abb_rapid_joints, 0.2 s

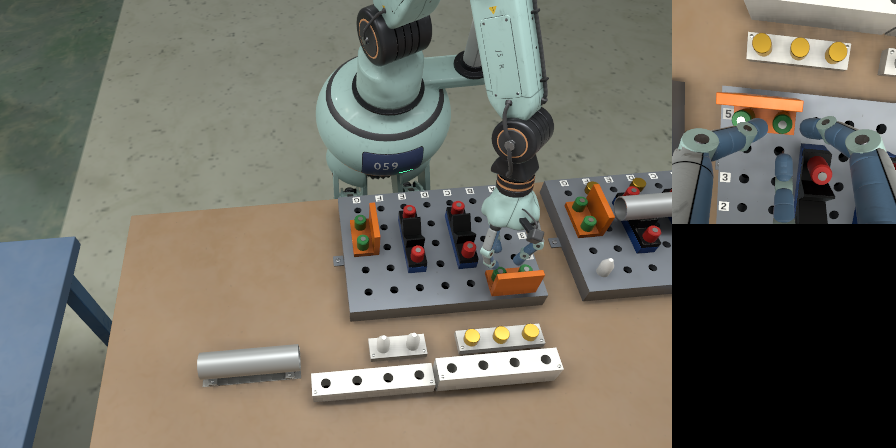R joints -21 17 125 -27 17 161, 419 140 120, 29 1 -96, -41 -90 -13, 35, tips 0 -26 147, 22 13 147, -22 13 146. Torso joints 282. Base. Camera 921 -195 961, -59 4 -81, 10 99 -3
MoveAbsJ [-20.8,16.5,125.2,-27.2,17.2,160.6], vmax, fine, tool0;
g_MoveTo 35.2;
Set_thumb [0.0,-25.8,146.5];
Set_index [22.0,12.8,146.5];
Set_middle [-22.2,12.6,146.2];
Set_torso [282.1];
Set_base [0.0,0.0,0.0];

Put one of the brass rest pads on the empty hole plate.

MoveAbsJ [-21.0,12.7,124.1,-21.4,21.9,154.6], vmax, fine, tool0;
g_MoveTo 35.6;
Set_thumb [0.0,-25.9,146.6];
Set_index [22.0,13.1,146.8];
Set_middle [-22.1,12.8,146.2];
Set_base [0.1,0.0,0.0];
